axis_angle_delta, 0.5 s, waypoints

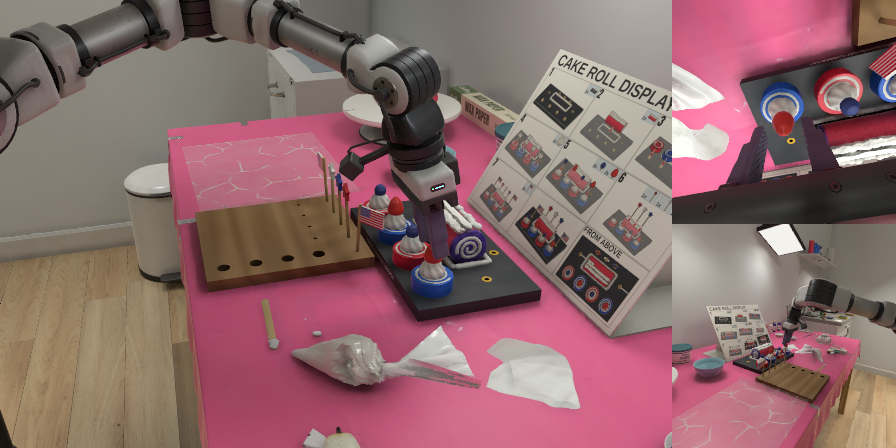R 788 -92 854, 21 -1 -98, 2 100 0, 38. Base. Camera 455 -801 1280, 24 86 -46, 96 -28 -1

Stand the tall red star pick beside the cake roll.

position: -1.2 3.2 3.0; rotation: 0.04 0.14 -0.99 20.1
base: 0.0 0.0 0.0
